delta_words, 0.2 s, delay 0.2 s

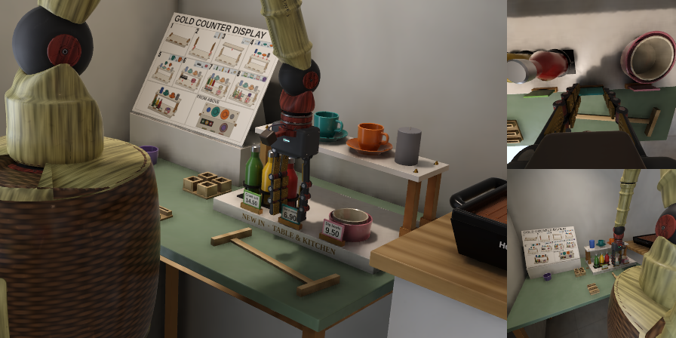R 107 594 1517, 0 100 0, 73 0 -68, 49. Base. Camera 635, 2 32 95, 100 -5 0

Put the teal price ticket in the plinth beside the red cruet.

R down 1 tipaway 0 open 13 B500500500
